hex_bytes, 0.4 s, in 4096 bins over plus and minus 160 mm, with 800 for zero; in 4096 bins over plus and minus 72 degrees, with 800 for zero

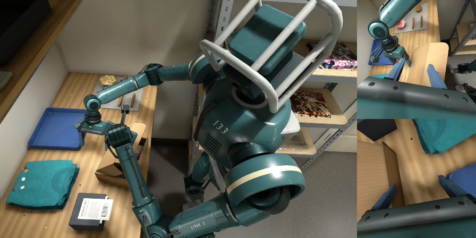R -338 890 560, -5 90 -44, -98 5 21, 110. L -186 701 508, -21 75 63, 90 40 -18, 59. Base. Camera 961, 4 77 64, 100 -5 0

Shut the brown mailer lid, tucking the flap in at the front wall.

8008008008008008000008048328137FC7F981A766800800800
